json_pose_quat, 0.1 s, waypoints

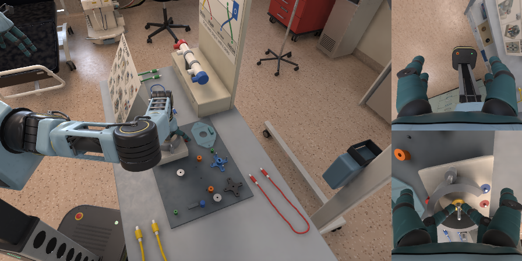R 314 -471 84, 0 0 -100, -35 94 0, 112, tips 19 -82 123, 19 83 123, -19 16 131, -19 -10 129. L 446 138 356, 0 0 -100, 0 -100 0, 112, tips 19 66 131, 19 -66 131, -19 -66 131, -19 66 131. Base. Camera -233 -677 848, 62 10 -78, 16 -99 0
{"right": {"position": [0.314, -0.471, 0.084], "rotation": [0.002, -0.180, 0.984, 0.001], "gripper": 0.112, "thumb": [0.019, -0.082, 0.123], "index": [0.019, 0.083, 0.123], "middle": [-0.019, 0.016, 0.131], "ring": [-0.019, -0.010, 0.129]}, "left": {"position": [0.446, 0.138, 0.356], "rotation": [0.001, -1.000, 0.000, 0.000], "gripper": 0.112, "thumb": [0.019, 0.066, 0.131], "index": [0.019, -0.066, 0.131], "middle": [-0.019, -0.066, 0.131], "ring": [-0.019, 0.066, 0.131]}, "base": [0.000, 0.000, 0.000]}

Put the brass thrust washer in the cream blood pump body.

{"right": {"position": [0.314, -0.471, 0.078], "rotation": [-0.001, -0.177, 0.984, 0.002], "middle": [-0.019, 0.006, 0.127], "ring": [-0.019, 0.001, 0.123]}, "left": {"rotation": [0.000, -1.000, 0.000, 0.000]}, "base": [0.000, 0.000, 0.001]}
